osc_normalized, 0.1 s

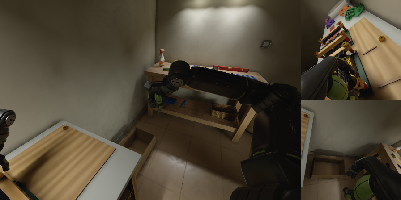R 467 -285 262, -1 0 -100, 100 0 -1, 30, tips 15 24 124, 24 69 125, 6 69 125, -10 40 66, -21 39 59. L 561 345 122, 0 -1 -100, 67 -74 1, 38, tips 14 -20 124, 24 -73 125, 6 -73 125, -10 -40 66, -21 -39 59. Base. Camera 101 -45 587, 73 -42 -54, -50 -87 0

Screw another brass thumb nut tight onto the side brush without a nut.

[0.000, 0.000, 0.000, 0.000, 0.000, 0.000, 0.37, 0.000, 0.000, 0.000, 0.000, 0.000, 0.000, 0.000, 0.000, 0.000, 0.000, 0.000, 0.000, 0.000, 0.000, 0.000, -0.001, 0.002, 0.000, 0.001, 0.001, 0.007, 0.26, 0.003, -0.016, 0.000, 0.000, 0.019, 0.000, 0.000, 0.019, 0.000, 0.000, 0.000, 0.000, 0.000, 0.000, 0.000, 0.000, 0.000, 0.000]
